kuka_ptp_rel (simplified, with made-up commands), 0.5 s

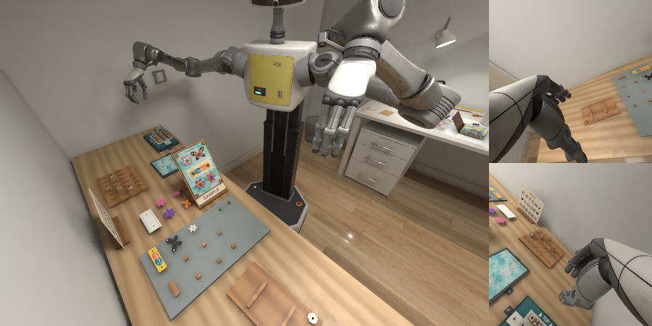R joints -29 71 49 125 77 -80 18, 395 -617 324, 0 0 -100, 100 -9 0, 35, tips 14 25 135, 25 76 135, 6 77 135, -11 43 71. L joints 55 71 -15 121 73 -103 50, 592 353 475, 0 0 -100, -100 0 0, 104, tips 9 10 133, 25 -112 135, 7 -113 135, -11 -113 131. Torso joints 795. Base. Camera 1013 400 712, -66 -42 -63, -51 86 -4

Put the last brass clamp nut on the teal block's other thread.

R: PTP_REL {A1 -0.03, A2 -0.07, A3 0.06, A4 -0.06, A5 0.04, A6 0.01, A7 -0.12}
R: GRIP(34.8)
L: PTP_REL {A1 0.09, A2 -0.01, A3 -0.03, A4 0.10, A5 0.02, A6 -0.08, A7 0.11}
SET_base({forward 42.2, left 79.9, turn_left 4.04})
